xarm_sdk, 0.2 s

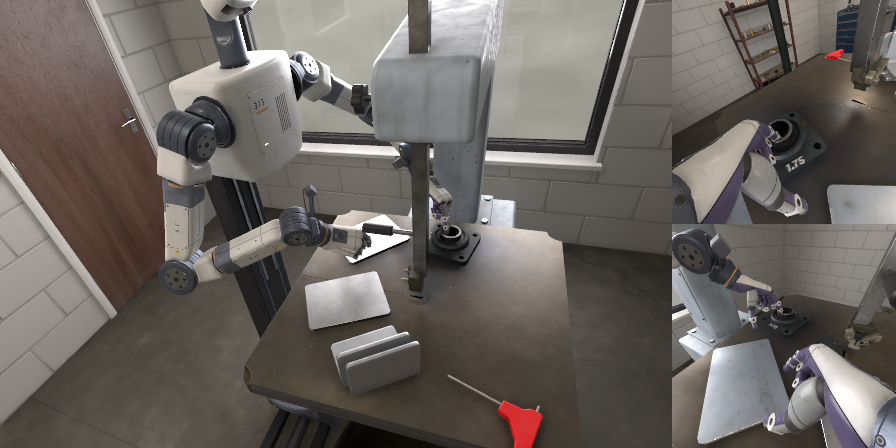R 340 -46 63, -19 53 -83, 95 31 -2, 47, tips 15 4 125, 15 89 126, 6 44 74, -10 41 66, -22 39 60. L 504 127 43, -6 -37 -93, -97 24 -4, 61, tips 15 5 124, 15 -98 125, 6 -43 74, -10 -40 66, -22 -39 60. Base. Camera 762 -741 731, -45 67 -59, 87 47 -13
right.set_servo_cartesian([340.1, -45.5, 63.1, -178.8, -34.3, 107.4])
right.set_gripper_position(417)
right.move_thumb(15.0, 4.3, 124.7)
right.move_index(15.0, 89.2, 125.9)
right.move_middle(6.1, 43.7, 73.7)
right.move_ring(-9.8, 40.6, 65.7)
right.move_little(-21.7, 39.2, 59.9)
left.set_servo_cartesian([504.4, 127.1, 42.6, -177.6, -21.9, -105.0])
left.set_gripper_position(537)
left.move_thumb(14.7, 5.0, 124.1)
left.move_index(15.0, -97.9, 125.4)
left.move_middle(6.2, -43.4, 73.9)
left.move_ring(-9.9, -40.4, 65.5)
left.move_little(-21.5, -38.6, 59.8)
base.move(0.0, 0.0, 0.0)

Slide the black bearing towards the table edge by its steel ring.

right.set_servo_cartesian([340.0, -44.9, 63.2, -178.8, -34.2, 107.4])
right.set_gripper_position(420)
right.move_thumb(14.9, 3.5, 124.9)
right.move_index(15.0, 89.4, 125.9)
right.move_middle(6.1, 43.7, 73.8)
right.move_ring(-9.9, 40.9, 65.0)
right.move_little(-21.5, 39.2, 60.0)
left.set_servo_cartesian([515.0, 121.9, 53.6, -178.4, -21.9, -104.5])
left.set_gripper_position(503)
left.move_thumb(13.9, 4.6, 124.0)
left.move_index(13.9, -91.5, 126.5)
left.move_middle(6.2, -43.4, 73.3)
left.move_ring(-9.9, -40.6, 65.3)
left.move_little(-21.3, -38.6, 59.8)
